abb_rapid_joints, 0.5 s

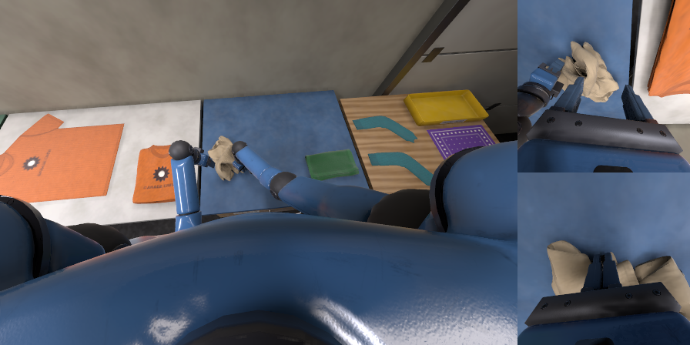R joints -31 28 41 0 -69 -11, 497 38 816, 0 0 -100, -67 74 0, 7. L joints 3 -2 112 6 -96 -21, 473 212 982, 25 -9 -96, 34 94 0, 70. Torso joints 823. Base. Head -6 67. Camera 87 -6 1725, 39 -4 -92, -11 -99 0
T_ROB_R: MoveAbsJ [-31.2,28.1,41.4,0.0,-69.5,-10.9], vmax, fine, tool0;
T_ROB_R: g_MoveTo 7.3;
T_ROB_L: MoveAbsJ [2.7,-1.7,111.6,5.9,-95.6,-21.4], vmax, fine, tool0;
T_ROB_L: g_MoveTo 70.0;
Set_torso [823.3];
Set_base [0.0,0.0,0.0];
Set_head [-6.1,67.2];

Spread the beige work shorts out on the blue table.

T_ROB_R: MoveAbsJ [-29.6,20.7,56.4,0.4,-76.6,-13.6], vmax, fine, tool0;
T_ROB_R: g_MoveTo 5.5;
T_ROB_L: MoveAbsJ [2.7,-1.7,111.7,5.9,-95.6,-21.4], vmax, fine, tool0;
Set_base [0.0,0.1,0.0];
